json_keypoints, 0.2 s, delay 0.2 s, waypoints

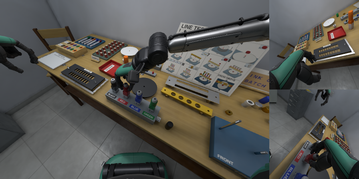R 431 29 117, -1 0 -100, 49 87 -1, 19, tips 15 29 124, 24 61 125, 6 64 126, -10 40 58, -21 39 53. L 485 425 205, 0 0 -100, -98 19 0, 47, tips 15 -16 124, 24 -77 125, 7 -78 126, -10 -40 66, -21 -39 60. Base. Camera 167 -2 428, 63 -2 -78, -3 -100 1
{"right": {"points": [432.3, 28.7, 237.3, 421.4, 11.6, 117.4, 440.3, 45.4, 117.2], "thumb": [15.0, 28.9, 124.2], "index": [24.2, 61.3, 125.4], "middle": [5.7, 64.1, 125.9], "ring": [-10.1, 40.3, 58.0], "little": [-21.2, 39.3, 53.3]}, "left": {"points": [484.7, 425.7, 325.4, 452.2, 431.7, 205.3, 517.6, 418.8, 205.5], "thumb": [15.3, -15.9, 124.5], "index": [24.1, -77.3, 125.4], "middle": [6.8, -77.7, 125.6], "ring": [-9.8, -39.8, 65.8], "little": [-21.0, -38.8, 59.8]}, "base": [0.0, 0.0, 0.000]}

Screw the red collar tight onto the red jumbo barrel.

{"right": {"points": [433.2, 30.7, 237.0, 419.5, 25.6, 117.2, 442.9, 34.2, 116.7], "thumb": [16.6, 43.9, 119.5], "index": [22.8, 55.6, 123.4], "middle": [5.4, 55.5, 121.8], "ring": [-10.0, 41.4, 56.3], "little": [-21.0, 40.3, 51.5]}, "left": {"points": [484.2, 424.8, 325.6, 451.8, 431.2, 205.5, 517.2, 418.0, 205.6], "thumb": [15.5, -16.4, 123.9], "index": [24.1, -77.5, 125.5], "middle": [6.8, -77.9, 125.6], "ring": [-9.9, -40.8, 65.0], "little": [-20.8, -38.7, 59.8]}, "base": [0.1, -0.3, 0.001]}
